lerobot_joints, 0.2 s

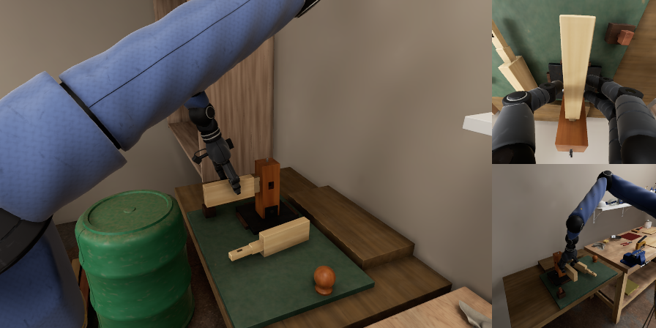R joints 119 6 -117 113 -69 2 124, 698 69 153, 30 -13 -94, 36 93 -1, 38, tips 0 -31 176, 15 30 178, -15 30 178. Torso joints 719. Base. Camera 104 -658 606, 62 69 -38, 74 -68 -2
{"j1.pos": 118.7, "j2.pos": 5.8, "j3.pos": -117.1, "j4.pos": 112.7, "j5.pos": -69.1, "j6.pos": 1.9, "j7.pos": 124.3, "grip.pos": 25, "thumb_x.pos": 0.0, "thumb_y.pos": -30.7, "thumb_z.pos": 176.4, "index_x.pos": 15.2, "index_y.pos": 29.7, "index_z.pos": 178.4, "middle_x.pos": -15.2, "middle_y.pos": 29.7, "middle_z.pos": 178.4, "t1.pos": 719.3, "forward.pos": 0.0, "left.pos": 0.0, "turn_left.pos": 0.0}

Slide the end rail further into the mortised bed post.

{"j1.pos": 118.7, "j2.pos": 5.8, "j3.pos": -117.1, "j4.pos": 112.7, "j5.pos": -69.1, "j6.pos": 2.0, "j7.pos": 124.3, "grip.pos": 21, "thumb_x.pos": 0.0, "thumb_y.pos": -26.8, "thumb_z.pos": 177.4, "index_x.pos": 15.2, "index_y.pos": 24.7, "index_z.pos": 178.4, "middle_x.pos": -15.2, "middle_y.pos": 24.7, "middle_z.pos": 178.4, "t1.pos": 719.3, "forward.pos": 0.0, "left.pos": 0.0, "turn_left.pos": 0.0}
